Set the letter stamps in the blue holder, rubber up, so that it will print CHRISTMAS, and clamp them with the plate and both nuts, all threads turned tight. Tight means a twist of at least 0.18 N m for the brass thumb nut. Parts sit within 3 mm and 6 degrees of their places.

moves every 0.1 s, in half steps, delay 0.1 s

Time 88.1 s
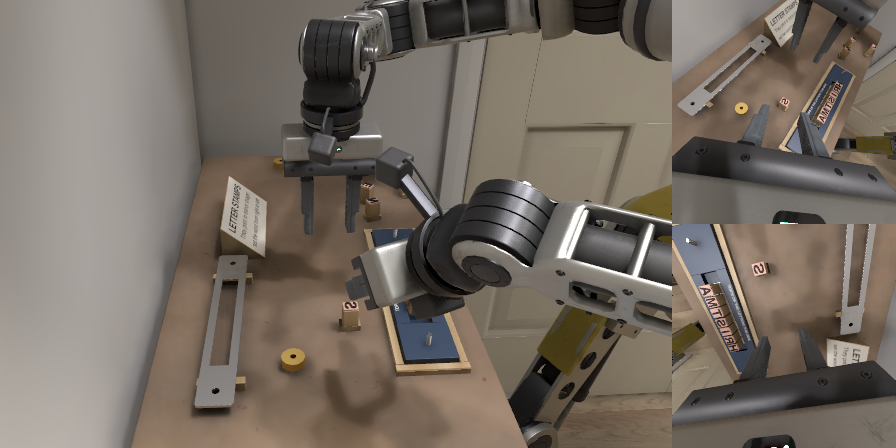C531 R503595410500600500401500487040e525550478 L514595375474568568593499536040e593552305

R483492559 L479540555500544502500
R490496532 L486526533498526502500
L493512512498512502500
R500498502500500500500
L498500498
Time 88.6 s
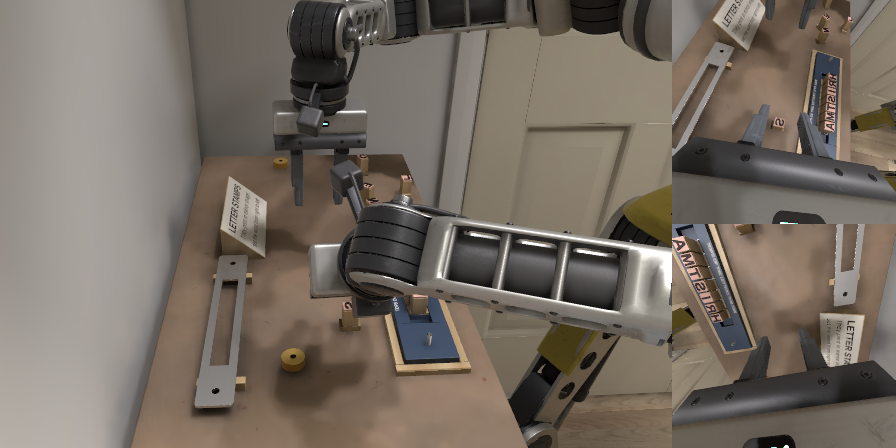C531 R501594419500600500401500486040e527548485 L511601384490568573599500513040e584555319

hold
L498506498
L500518498
L500532498500502500500
L500542498
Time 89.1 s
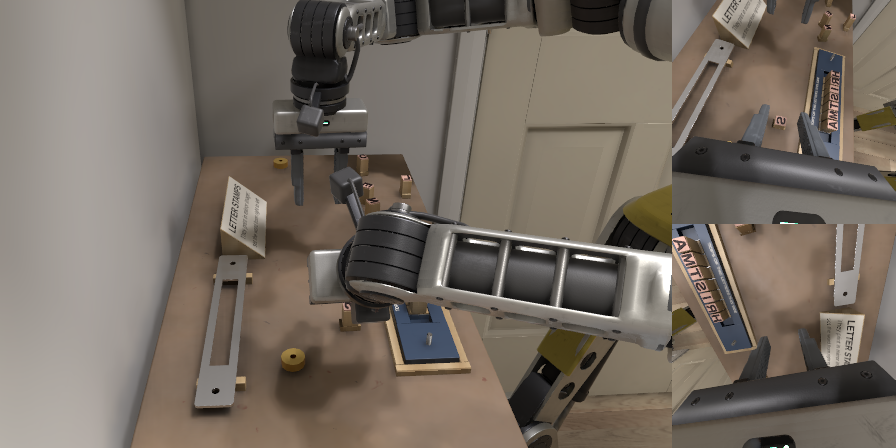C531 R501594419500600500401500486040e527548485 L511604383490568572599500513040e584557320

L500542498500502500500
L500532500
L500518500
hold
L500502500
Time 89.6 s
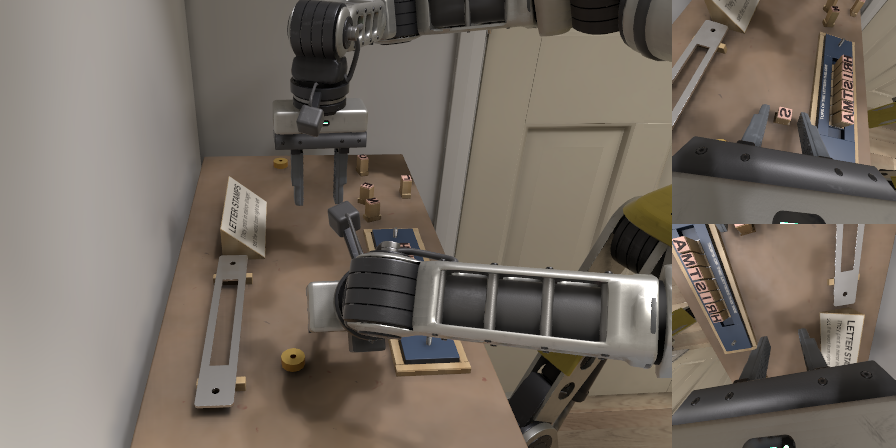C531 R501594419500600500401500486040e527548485 L511611383491568573599500512040e584560323

L500500500500500500474
hold
L500500500
hold
L500498500
L500482500
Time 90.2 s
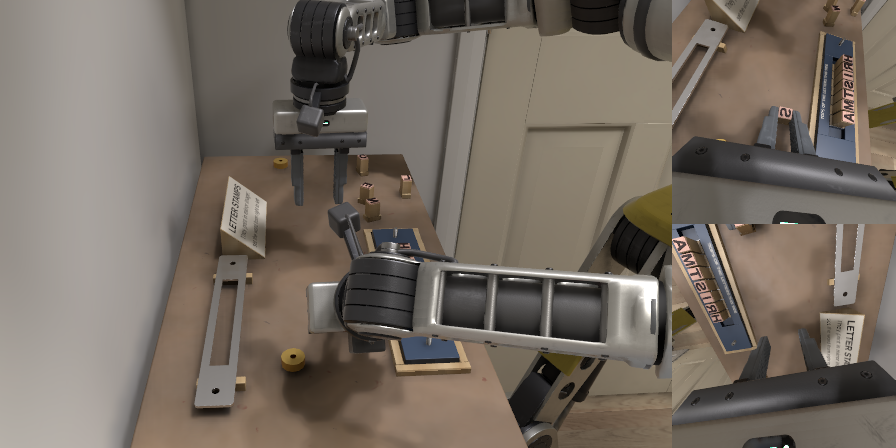C531 R501594419500600500401500486040e527548485 L511611383491568573599500512017e584560323

L502462500
L510440501
L522428499500502500500
L554448501
L586480501500504498500
